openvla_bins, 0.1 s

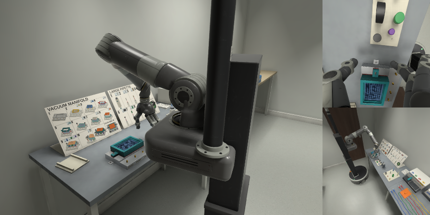R -96 130 1329, 2 94 33, 82 18 -55, 92, tips 0 -65 176, 30 121 161, 0 50 178, -30 125 157. Base. Camera 1467, -1 -94 -34

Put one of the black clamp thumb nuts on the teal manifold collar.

135 126 138 128 126 128 122 128 130 128 128 128 128 128 125 128 128 128 128 128 128 128
